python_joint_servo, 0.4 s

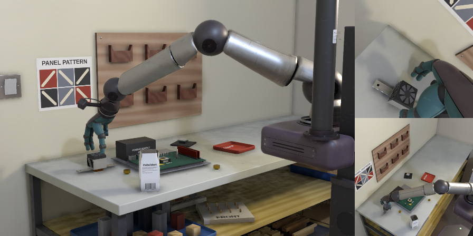R joints -57 67 -29 56 -2 34 51, 620 448 74, 1 0 -100, 100 3 1, 70, tips 15 4 124, 24 89 125, 7 89 125, -10 40 66, -22 40 59. Torso joints 726. Base. Camera -819 1132 445, 81 -57 -17, -58 -82 0
arm.servo_j([-0.998, 1.163, -0.506, 0.983, -0.033, 0.587, 0.884])
arm.gripper.move(0.070)
arm.move_thumb(0.015, 0.004, 0.124)
arm.move_index(0.024, 0.089, 0.125)
arm.move_middle(0.007, 0.089, 0.125)
arm.move_ring(-0.010, 0.040, 0.066)
arm.move_little(-0.022, 0.040, 0.059)
torso.move(0.726)
base.move(0.000, 0.000, 0.000)

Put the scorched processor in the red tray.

arm.servo_j([-0.996, 1.158, -0.505, 0.979, -0.033, 0.596, 0.880])
arm.move_thumb(0.015, 0.005, 0.124)
arm.move_index(0.023, 0.090, 0.125)
arm.move_middle(0.006, 0.088, 0.125)
arm.move_little(-0.021, 0.040, 0.059)
base.move(0.000, 0.000, 0.001)
